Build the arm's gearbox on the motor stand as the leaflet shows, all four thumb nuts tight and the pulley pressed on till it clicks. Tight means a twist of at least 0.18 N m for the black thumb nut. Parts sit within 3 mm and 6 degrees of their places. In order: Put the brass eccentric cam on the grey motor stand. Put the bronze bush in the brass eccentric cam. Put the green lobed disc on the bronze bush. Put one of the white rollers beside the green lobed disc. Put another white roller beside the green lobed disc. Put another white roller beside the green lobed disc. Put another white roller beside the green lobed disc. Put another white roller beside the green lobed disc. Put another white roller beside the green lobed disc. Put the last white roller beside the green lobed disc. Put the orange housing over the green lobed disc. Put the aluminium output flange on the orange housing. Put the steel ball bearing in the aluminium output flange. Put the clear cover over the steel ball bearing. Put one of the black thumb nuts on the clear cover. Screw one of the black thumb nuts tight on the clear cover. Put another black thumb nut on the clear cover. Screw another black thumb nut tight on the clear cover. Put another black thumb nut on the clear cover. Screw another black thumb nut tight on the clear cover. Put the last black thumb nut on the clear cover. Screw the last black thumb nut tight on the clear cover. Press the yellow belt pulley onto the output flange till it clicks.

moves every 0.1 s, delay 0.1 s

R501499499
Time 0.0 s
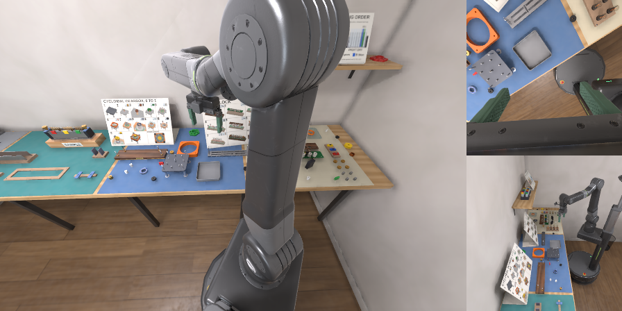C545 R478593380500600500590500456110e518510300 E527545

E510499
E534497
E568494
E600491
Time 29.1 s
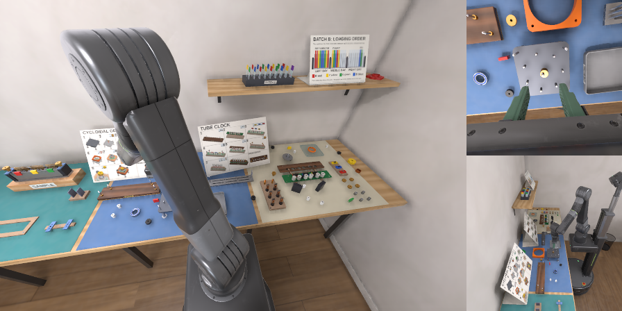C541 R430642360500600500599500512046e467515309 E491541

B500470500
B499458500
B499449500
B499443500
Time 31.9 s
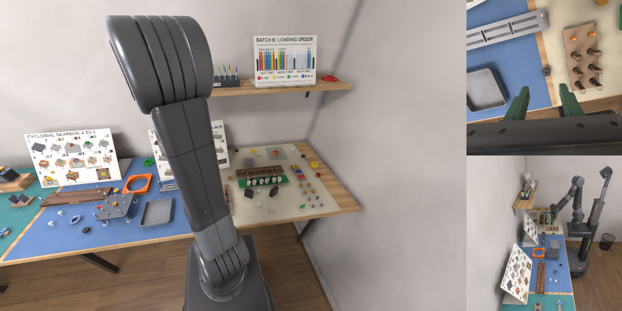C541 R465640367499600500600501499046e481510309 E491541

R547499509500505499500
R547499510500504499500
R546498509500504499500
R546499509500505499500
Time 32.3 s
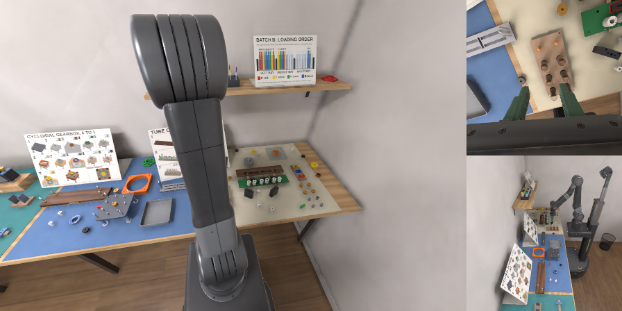C541 R483639370499600500600501493046e485510311 E491541

R547500508501505499500
R548500508501505499500
R547499508500505499500
R546500508500505499500
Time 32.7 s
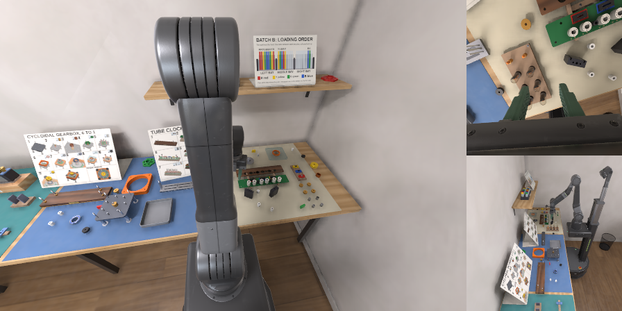C541 R506639374499600500599501485046e492511316 E491541

R546500509500505499500
R546500510500505499500
R546499510500505499500
R546499509500504499500
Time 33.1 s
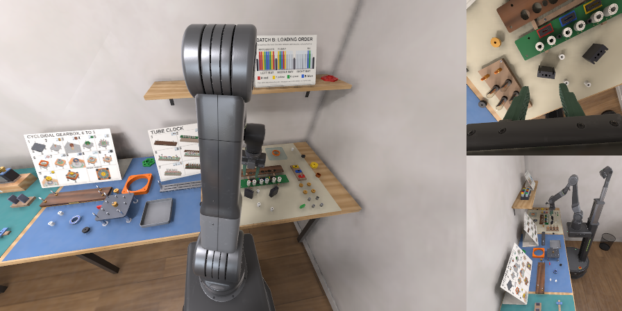C541 R524639378499600500598501478046e498512321 E491541

R547500508500504499500
R546501509500505499500
R545502509500505499500
R544504509500505500500
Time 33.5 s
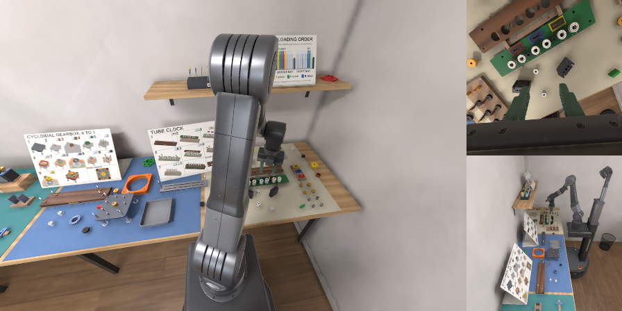C541 R547640382499600500596501470046e509517329 E491541

R544505510500505500500
R543505512500504499500
R543505513500504499500
R542507512500505499500
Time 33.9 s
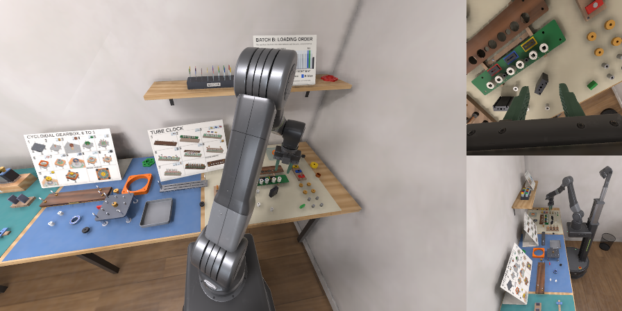C541 R566642387499600500593501464046e520523337 E491541

R541509512500504499500
R540510514500504499500
R541511516501504500500
R540512517501504500500
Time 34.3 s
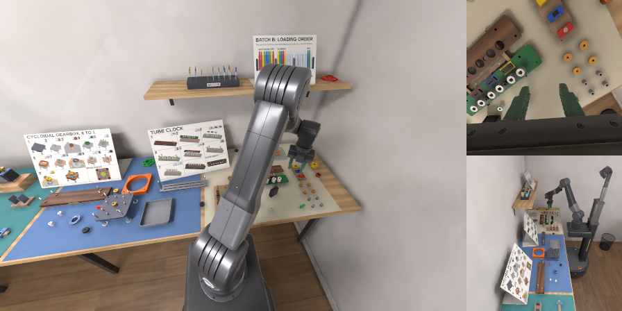C542 R585646394499600500591501458046e532533345 E491541

R538513516500504499500
R538514516500503499500
R539514517501503499500
R540514517501504500500
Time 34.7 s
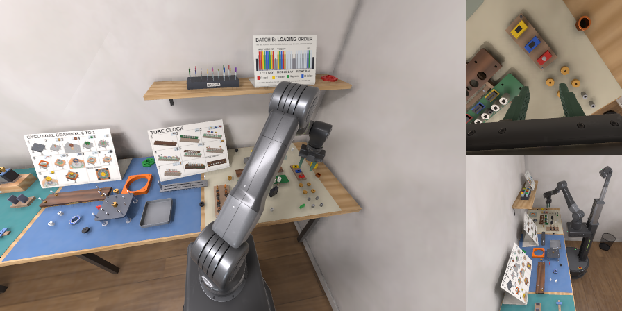C542 R602653401499600500588501453046e543545352 E491541

R538513517500504500500
R533512514500503499500
R527509512501502499500
R520506509501502499500
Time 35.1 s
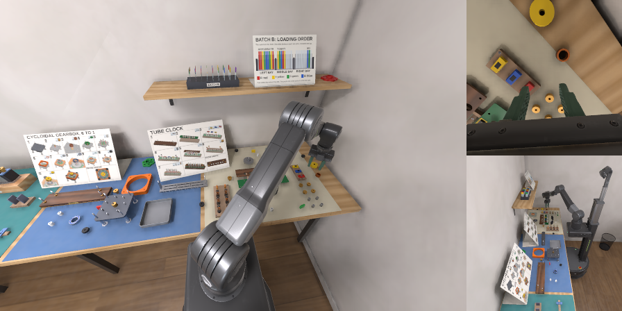C542 R618659408499600500586501449046e553560358 E491541

R514505505
R507502502
hold
hold
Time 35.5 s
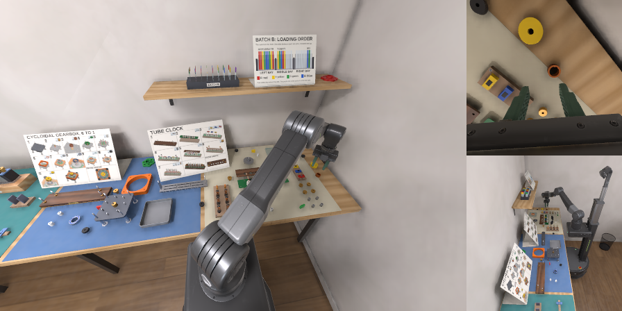C541 R623659410499600500585501447046e554563359 E491541

hold
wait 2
R498499499
R497499499
hold
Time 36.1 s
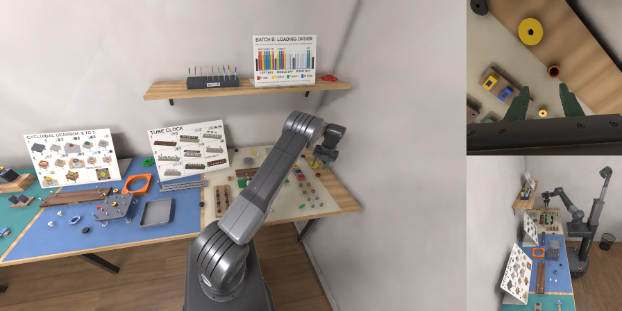C542 R623661411500600500585500447046e555564359 E491541

hold
hold
R502502498
R504507498
R507511498500501500500
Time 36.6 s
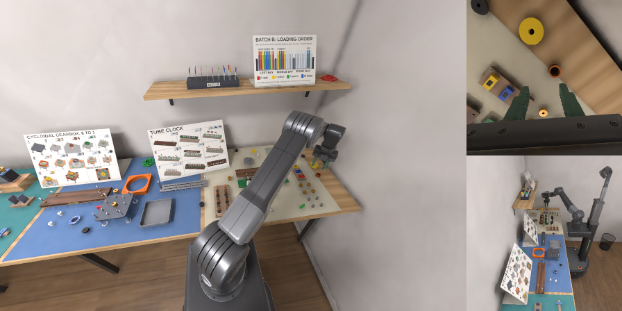C542 R624662411500600500585500447046e556566359 E491541

R509514498
R510519497
R509522497
R506522498
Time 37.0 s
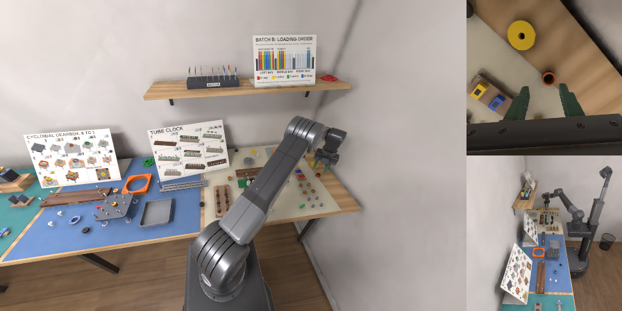C542 R628669410499600500585501447046e560573360 E491541

R502518499
R500513498
R499509498
hold
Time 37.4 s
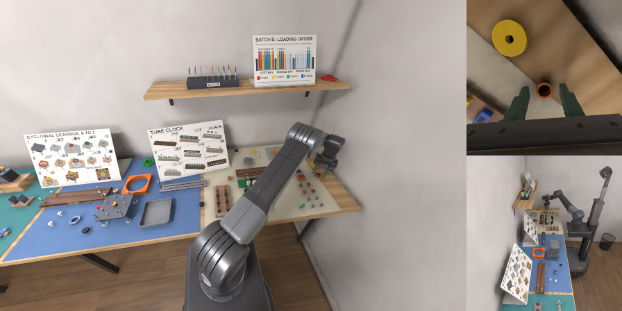C541 R628675409500600500584500446046e559575361 E491541

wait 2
R499499499500500500460
R499499499500500500460
R499499499500500500460
hold
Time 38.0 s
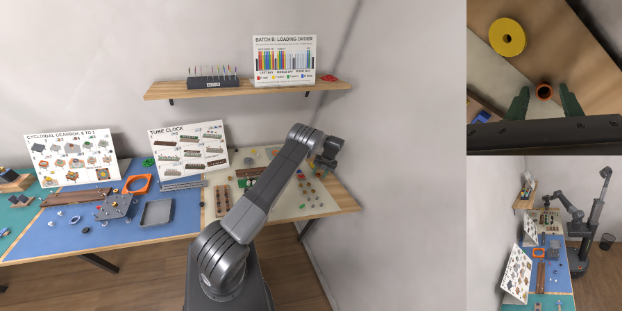C542 R629678410500600500585500447046e561577361 E491541

R500499499500500500460
R500499499500500500474
hold
hold
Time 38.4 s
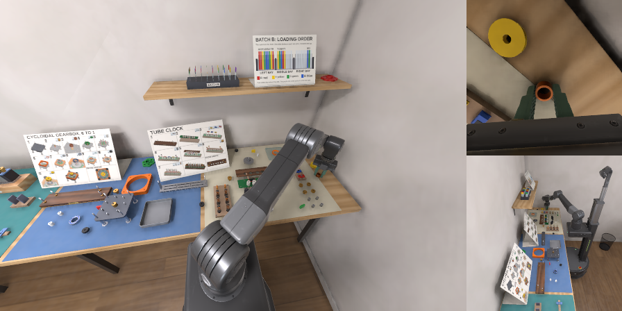C542 R629678410499600500585500447025e561578361 E491541

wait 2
R499492499
R499485499
R499476499
R499470499
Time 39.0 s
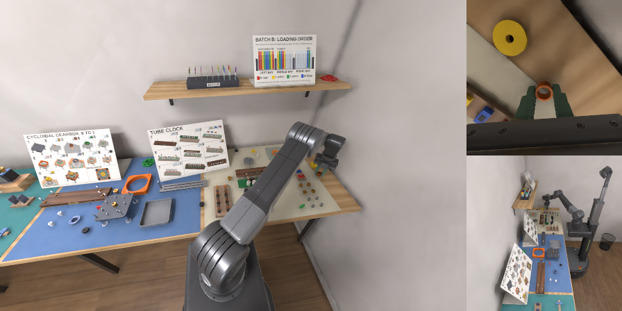C541 R628670409499600500584500446025e559572360 E491541

R497462498
R493458497500499500500
R481461492500498500500
R469469487500498500500
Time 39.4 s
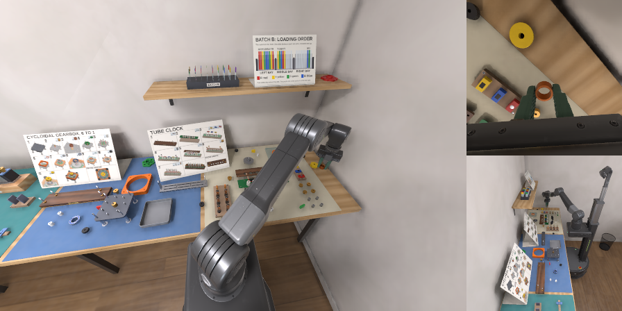C542 R625656408500600500585500448025e555562357 E491541

R460477485500498500500
R457484485500497500500
R456488484500497501500
R455490483500497501500
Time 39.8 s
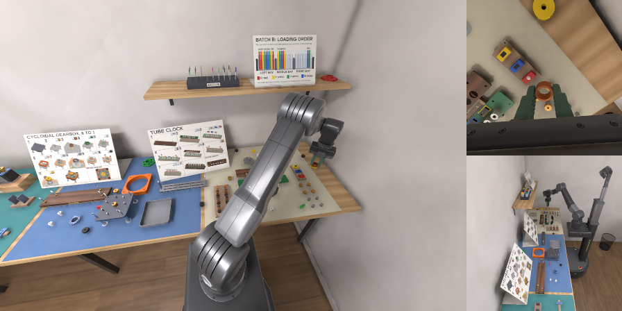C542 R607648402500600501587501451025e544544351 E491541

R455491484500497500500
R455492484500497500500
R456493484500497501500
R457493485500497501500
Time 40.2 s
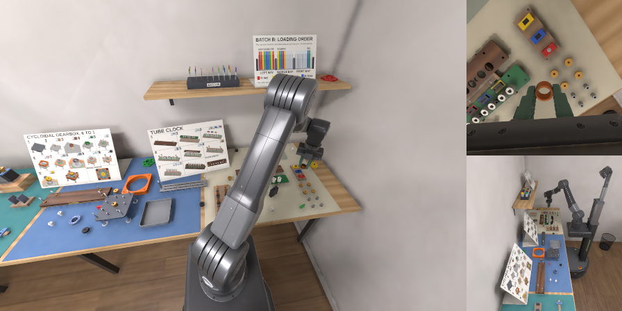C542 R588645395500600501590501455025e532532344 E491541

R457492485499497500500
R456492484499497500500
R456492484500497500500
R456492484500497500500
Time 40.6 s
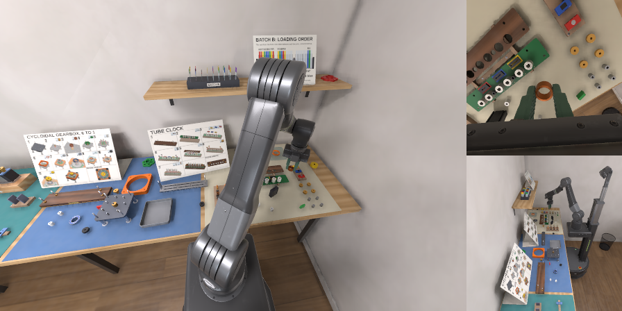C542 R569642389500600500592500460025e520523337 E491541

R456492485500497501500
R455493487500496501500
R455495487500496500500
R455497486500496500500
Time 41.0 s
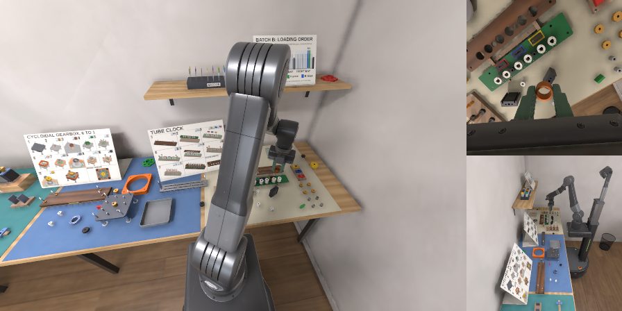C541 R550640383500600500594500465025e509517329 E491541

R455498488500496501500
R455499490500496501500
R454499490500496500500
R453499490500496500500
